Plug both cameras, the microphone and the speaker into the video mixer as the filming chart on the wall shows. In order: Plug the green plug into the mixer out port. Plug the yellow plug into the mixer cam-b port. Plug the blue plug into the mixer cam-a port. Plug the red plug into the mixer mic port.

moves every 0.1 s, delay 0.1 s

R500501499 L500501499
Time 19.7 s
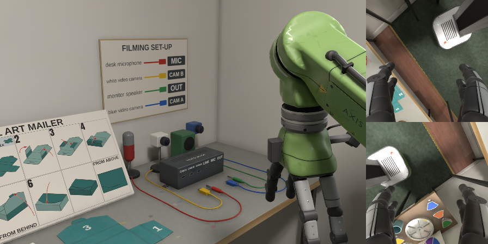C514 R626581431492599506484493598126t518426647i518574647m482574647r482426647e658550362 L547568371508599510514509401126t518574647i518426647m482426647r482574647e578537303

B503500500
B510500500
B519500500
B529500500
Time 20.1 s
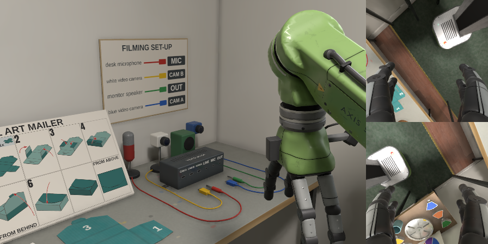C514 R624580433491599506484492598126t518426647i518574647m482574647r482426647e656550365 L545568373507599510514509401126t518574647i518426647m482426647r482574647e576537306

L498503504 B538500500
B546500500
B552500500
B557500500
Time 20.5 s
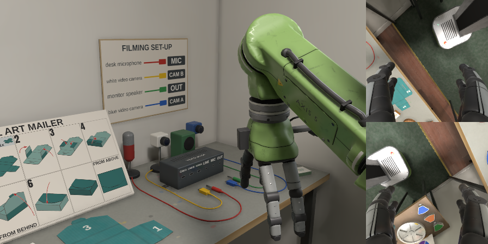C514 R615580447492599506484493598126t518426647i518574647m482574647r482426647e649550376 L536568386507599510514509401126t518574647i518426647m482426647r482574647e569537317

B559500500
B560500501
B559500501
B557500500
